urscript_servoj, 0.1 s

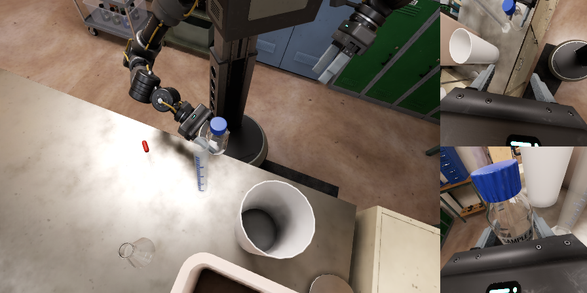R joints -26 27 29 134 -53 -9 -134, 364 -305 127, 80 53 -29, 55 -83 1, 68. L joints 106 16 -77 122 -68 3 -108, 383 -46 346, 16 -53 -83, -71 52 -47, 76. Torso joints 859. Camera 662 -470 753, -40 23 -89, 39 92 6
servoj([-0.4536, 0.4750, 0.4975, 2.3321, -0.9234, -0.1497, -2.3424]) # right
rq_move(97) # right
servoj([1.8459, 0.2725, -1.3507, 2.1294, -1.1889, 0.0492, -1.8786]) # left
rq_move(79) # left
set_torso([0.859])

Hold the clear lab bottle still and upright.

servoj([-0.3467, 0.4548, 0.3388, 2.3231, -0.9824, -0.1788, -2.3724]) # right
rq_move(120) # right
servoj([1.8872, 0.1992, -1.4598, 2.0648, -1.1955, 0.1152, -2.0291]) # left
set_torso([0.861])
